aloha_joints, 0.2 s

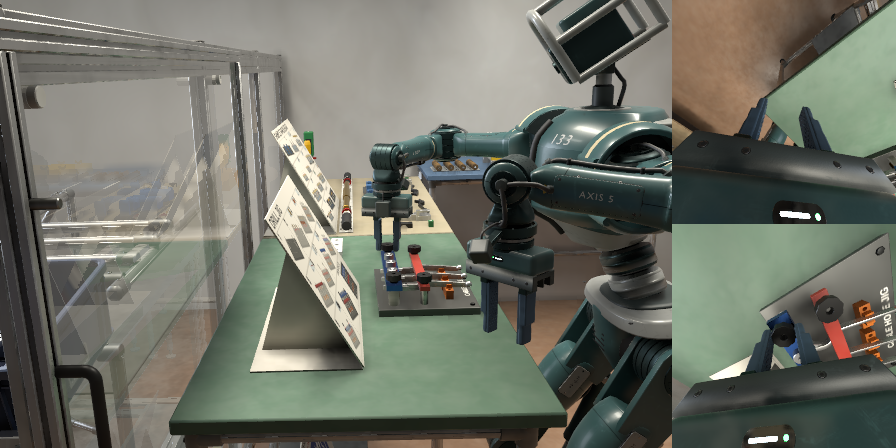R joints 85 52 -86 112 -93 91 167, 426 -214 83, 0 1 -100, -95 31 0, 31. L joints 77 97 -70 128 96 -95 -110, 298 402 134, 0 0 -100, 63 -78 0, 46. Torso joints 378. Base. Camera 505 1224 493, 3 -97 -24, -100 -2 -4
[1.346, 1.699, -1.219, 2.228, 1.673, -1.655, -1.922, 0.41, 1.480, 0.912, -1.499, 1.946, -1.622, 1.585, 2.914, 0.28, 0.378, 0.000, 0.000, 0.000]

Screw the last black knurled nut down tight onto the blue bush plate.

[1.346, 1.699, -1.219, 2.228, 1.673, -1.655, -1.922, 0.41, 1.479, 0.914, -1.497, 1.943, -1.613, 1.584, 2.901, 0.42, 0.378, 0.000, 0.000, 0.000]
